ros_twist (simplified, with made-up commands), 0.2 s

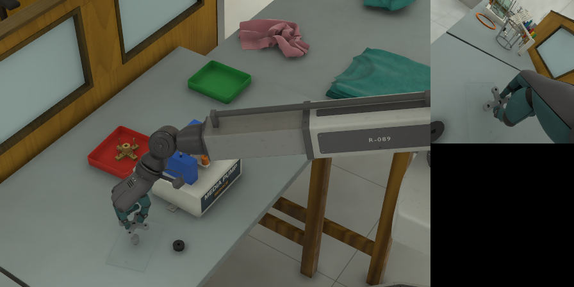R 679 413 78, 0 0 -100, 42 91 0, 2, tips 15 31 122, 16 63 122, 7 32 77, -8 29 70, -16 31 60. Base. Camera -128 1194 1337, 43 -60 -67, -82 -57 -2

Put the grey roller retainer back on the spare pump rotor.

twist: {linear: {x: -0.002, y: -0.129, z: 0.164}, angular: {x: -0.02, y: -0.01, z: -0.16}}
gripper: {position: 0.000}
thumb: {thumb_x: 0.000, thumb_y: 0.000, thumb_z: 0.000}
index: {index_x: 0.000, index_y: 0.000, index_z: 0.000}
middle: {middle_x: -0.001, middle_y: -0.002, middle_z: -0.012}
ring: {ring_x: 0.000, ring_y: -0.003, ring_z: -0.011}
little: {little_x: -0.003, little_y: 0.001, little_z: -0.008}
cmd_vel: {linear: {x: 0.000, y: 0.000}, angular: {z: 0.00}}
